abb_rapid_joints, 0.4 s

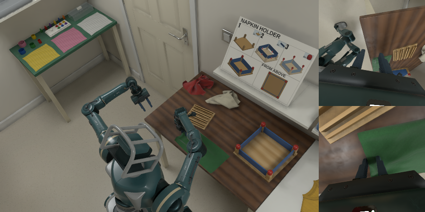R joints 93 -19 -111 49 -74 78 66, 474 138 773, 0 -5 -100, 0 -100 5, 25. L joints 73 84 -63 101 -67 90 -92, 400 386 903, 6 -42 -91, 93 -30 20, 40. Torso joints 265. Base. Camera -169 -654 2369, 33 53 -78, 73 -67 -14
T_ROB_R: MoveAbsJ [93.5,-19.0,-111.3,49.5,-73.6,77.9,66.0], vmax, fine, tool0;
T_ROB_R: g_MoveTo 24.9;
T_ROB_L: MoveAbsJ [73.4,84.5,-62.9,101.0,-67.1,89.7,-91.8], vmax, fine, tool0;
T_ROB_L: g_MoveTo 39.7;
Set_torso [265.4];
Set_base [0.0,0.0,0.0];

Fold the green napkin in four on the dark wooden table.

T_ROB_R: MoveAbsJ [93.7,-18.0,-111.4,50.9,-73.7,77.7,66.9], vmax, fine, tool0;
T_ROB_R: g_MoveTo 17.1;
T_ROB_L: MoveAbsJ [73.4,84.4,-62.9,101.0,-67.1,89.8,-91.7], vmax, fine, tool0;
Set_base [0.1,-0.1,0.0];
